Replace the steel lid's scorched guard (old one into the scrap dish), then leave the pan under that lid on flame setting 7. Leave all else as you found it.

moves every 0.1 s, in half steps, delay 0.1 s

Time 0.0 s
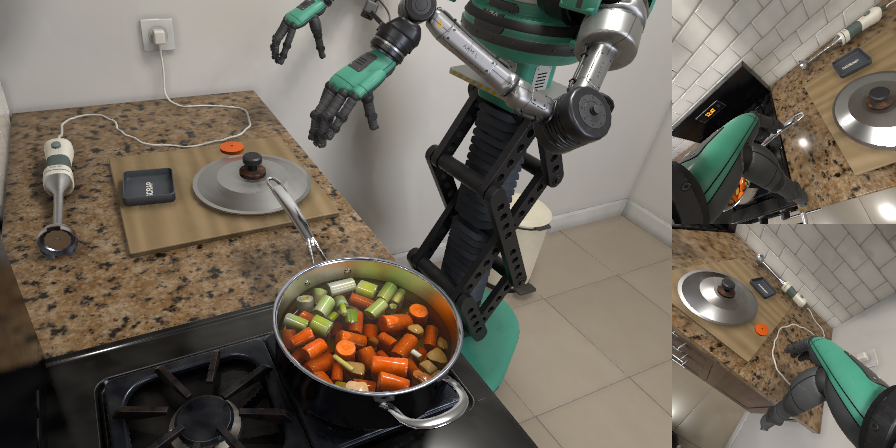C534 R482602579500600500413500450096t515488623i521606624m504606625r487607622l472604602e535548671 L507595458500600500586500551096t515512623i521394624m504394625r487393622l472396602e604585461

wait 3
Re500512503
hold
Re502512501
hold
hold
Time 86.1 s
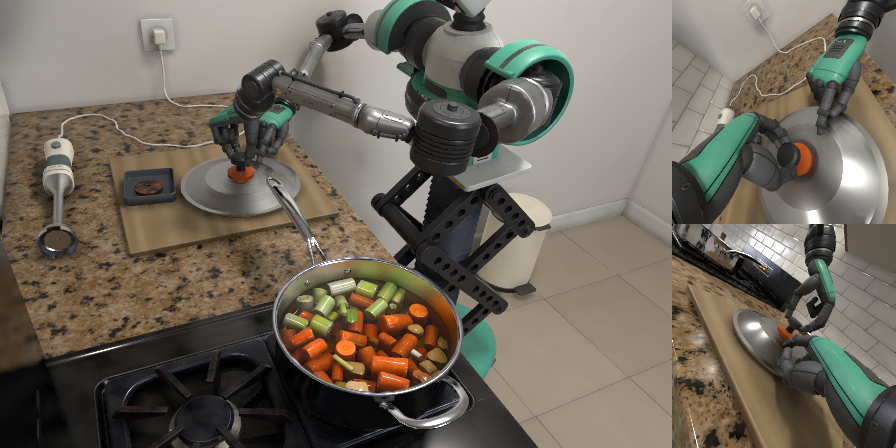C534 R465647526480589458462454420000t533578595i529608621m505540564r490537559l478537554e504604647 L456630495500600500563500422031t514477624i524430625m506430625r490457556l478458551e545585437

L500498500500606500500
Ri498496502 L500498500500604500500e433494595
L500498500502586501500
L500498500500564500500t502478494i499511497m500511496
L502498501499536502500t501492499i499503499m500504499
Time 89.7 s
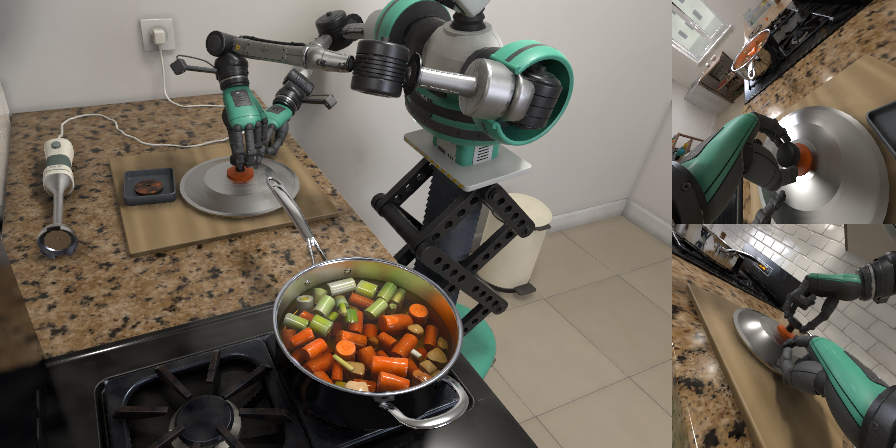C534 R465647526480589458462454420000t533578595i529611621m505540564r490537559l478537554e504604647 L456630495500600499451501587036t515479624i524428625m507428626r490460566l479461559e522577489

Ri499494501 Lt502472492i498513497m500514495r501500497l500499498
L499500502500502500500t503469490i498513496m500514495l501500497
L500500500500520500500t503469490i498515496m500515495r500500497l501499497
Ri500494502 L500500500500544500500i498516496r500500497l501499498e505488444
Ri500495502 L501500498502570501500r500500497l500500498e508494416
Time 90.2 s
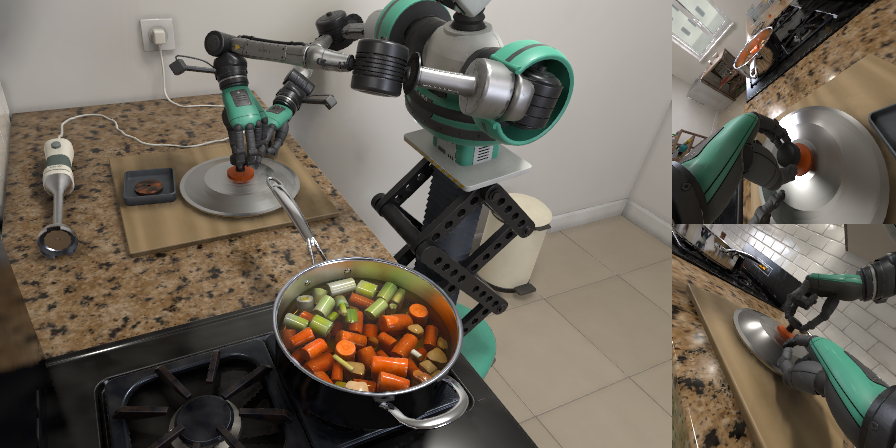C534 R465647526480589458461454420000t533578595i529610621m505540564r490537559l478537554e504604647 L456630495500600500455501589031t515477624i524430625m506430625r490460563l479461556e522577488

L498498499502592501500i498515496r500500497l500500498
Ri499493502 L498498499502604501500t503468489i498516495m499516494r500500497l500500498
Ri499494502 L500498500500604500500t504466488i497517495m499517494l500499498
L502500501500604500500t504464486i497518494m500517493r500499498l500499498e540496409
Ri500493502 L502500501500606500500t503466487i498517495m500516494l500499498
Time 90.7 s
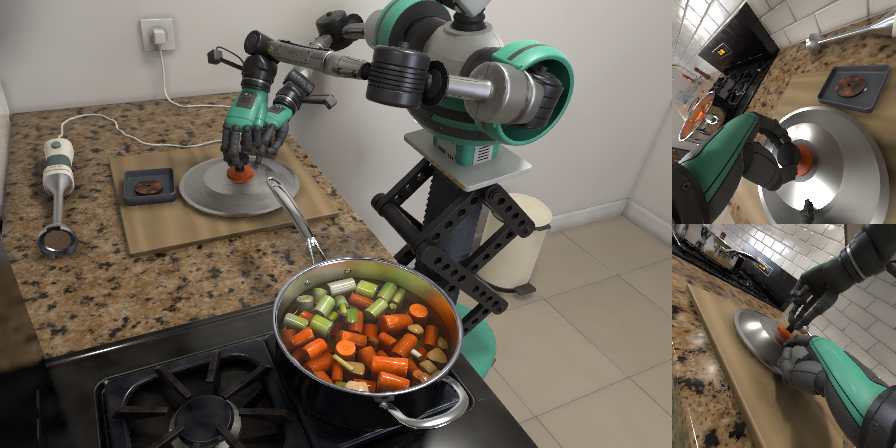C534 R465647526480589458461454420000t533578595i529609621m505540564r490537559l478537554e504604647 L456630495500600500535500594031t515477624i524430625m505431625r490460559l479460553e529572464

L502500501501606498500t503467488r499499498
L502500501501604498500
L502500501503604500500t502469490i497516496m500515495r500499499l500499499e551516433
Ri499494503 L502500501503606500500t502471490i498515496m500514495r500498499
L502500501503602500500t502472491i498514496m500513495e536522460
